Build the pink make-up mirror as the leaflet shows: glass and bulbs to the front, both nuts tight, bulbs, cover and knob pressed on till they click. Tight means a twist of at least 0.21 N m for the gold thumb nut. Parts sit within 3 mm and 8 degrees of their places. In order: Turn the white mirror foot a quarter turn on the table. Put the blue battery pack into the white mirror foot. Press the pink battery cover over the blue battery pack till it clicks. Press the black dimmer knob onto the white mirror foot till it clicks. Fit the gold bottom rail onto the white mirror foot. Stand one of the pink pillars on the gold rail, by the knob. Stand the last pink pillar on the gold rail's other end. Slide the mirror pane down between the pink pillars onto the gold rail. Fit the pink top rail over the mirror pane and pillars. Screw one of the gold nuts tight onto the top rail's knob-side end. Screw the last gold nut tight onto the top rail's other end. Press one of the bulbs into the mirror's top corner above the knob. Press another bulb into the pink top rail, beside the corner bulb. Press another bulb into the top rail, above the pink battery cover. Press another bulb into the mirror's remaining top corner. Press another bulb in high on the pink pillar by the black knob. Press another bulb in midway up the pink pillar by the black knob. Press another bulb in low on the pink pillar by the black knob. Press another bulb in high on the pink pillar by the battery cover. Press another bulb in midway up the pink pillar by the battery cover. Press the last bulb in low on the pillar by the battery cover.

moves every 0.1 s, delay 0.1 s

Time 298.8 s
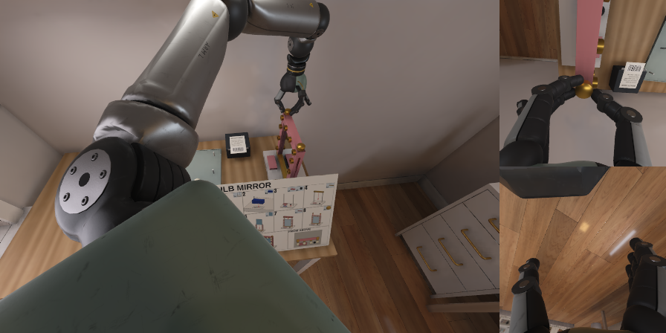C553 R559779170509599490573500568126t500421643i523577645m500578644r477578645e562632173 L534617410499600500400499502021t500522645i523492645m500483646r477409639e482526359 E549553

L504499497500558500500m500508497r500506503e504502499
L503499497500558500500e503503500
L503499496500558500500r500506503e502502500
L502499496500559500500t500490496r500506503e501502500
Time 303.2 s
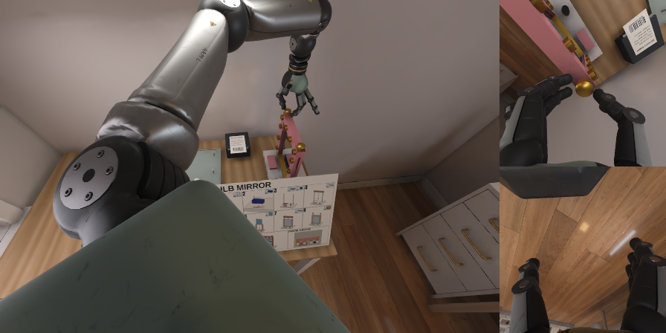C553 R559779170509599490573500568126t500421643i523577645m500578644r477578645e563631173 L535617409499600500413499550032t500526645i523476646m500476647r477398629e481532361 E549553

L496499500500442499500e500502501
L495499499500442500500e498501500
L496498498500444500500e498500500
L497499497500444500500e498500500
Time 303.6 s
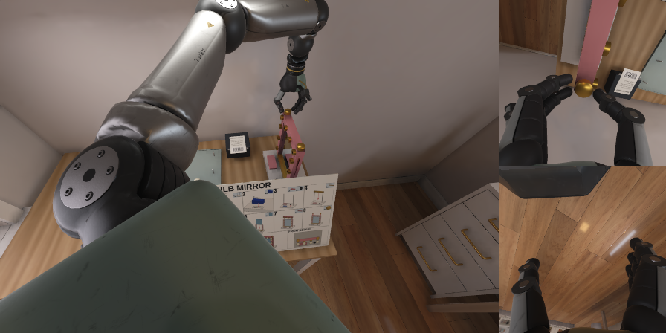C553 R559779170509599490573500568126t500421643i523577645m500578644r477578645e562631173 L533617410499600500406499465032t500525645i523476646m500476647r477398629e480533361 E549553

L497499497501445500500
L497499496501444500500e497502501
L497499496500443499500e496501501
L498498496500452499500e499501501
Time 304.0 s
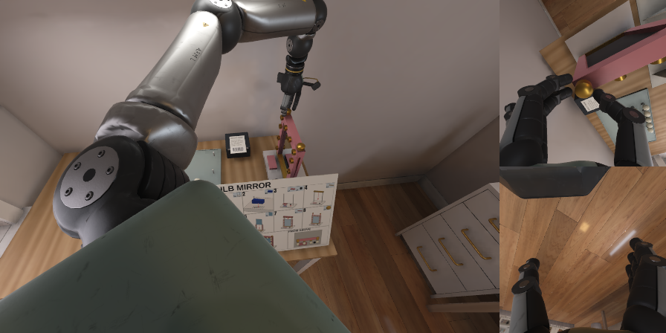C553 R559779170509599490573500568126t500421643i523577645m500578644r477578645e563631173 L532617409499600500474500403032t500526645i523476646m500476647r477398629e477533362 E549553

L499499497500464500500e502501500
L499499498500478500500
hold
hold
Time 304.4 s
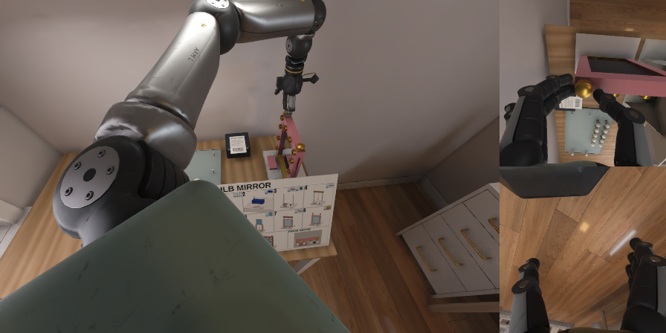C553 R559779170509599490573500568126t500421643i523577645m500578644r477578645e562632173 L532617408499600500509500400032t500525645i523476646m500476647r477398629e477533362 E549553

hold
hold
L499499498500501500500t500497500i500502500m500503500
L499500498500502500500t500495500i500504500m500506500
L500500499500502500500i500504500
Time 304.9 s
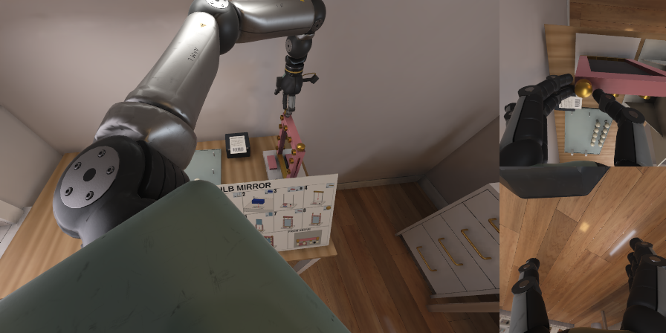C553 R559779170509599490573500568126t500421643i523577645m500578644r477578645e562632173 L532617408499600500508500400029t500524645i523477646m500477647r477398629e477533362 E549553

L500499499500502500500t500495500i500504500m500506500
L499499499500504500500t500501500i500504500m500502500
L499499499501505500500t500501500i500504501m500501500
L500499499501505500500i500504500
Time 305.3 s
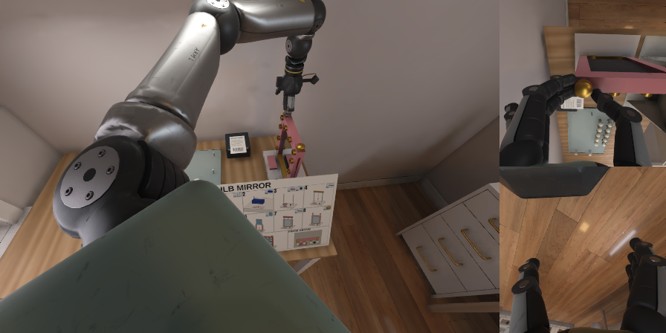C553 R559779170509599490573500568126t500421643i523577645m500578644r477578645e562632173 L532617408499600500502500400024t500523645i523482647m500481647r477398629e477533362 E549553

L500499499500507500500i500505500
L500499499500510500500i500505500
L500499500500515500500i500505500
L500499500500532500500i500505500
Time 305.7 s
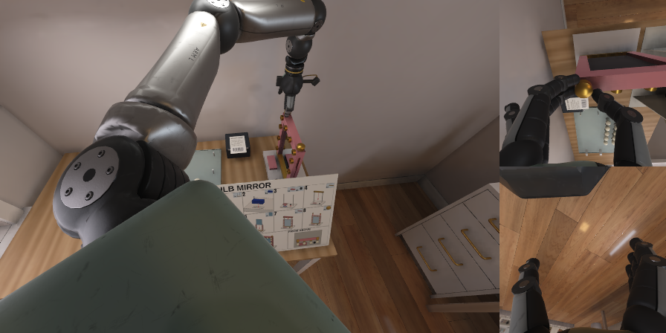C553 R559779170509599490573500568126t500421643i523577645m500578644r477578645e562632173 L532617409499600500490500400024t500523645i523487647m500481647r477398629e477533362 E549553

L501499501500549500500i500505500e507491496
L502499501500557500500t500498499i500501499m500503499
L502498501500558500500t500493498i500503498m500506498r500503502
L502499500500559500500t500489497i500506497m500509497r500506505
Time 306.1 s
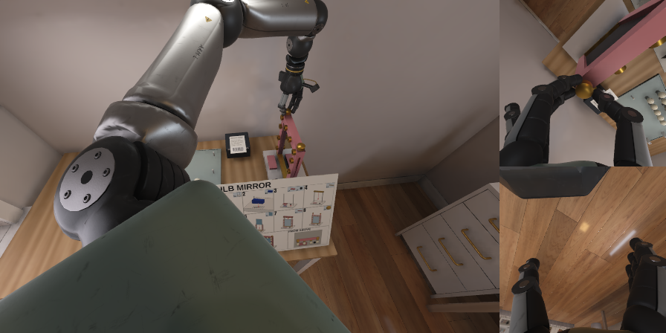C553 R559779170509599490573500568126t500421643i523577645m500578644r477578645e563631173 L533617410499600500427499432023t500523645i523490647m500482647r477398629e479530361 E549553

L503499500500559500500t500488496i500507497m500509497r500506505
L503498499500558500500m500509497r500506505
L503498498500556500500i500505498r500506505
L503498498500556500500m500509497r500507505e506499498
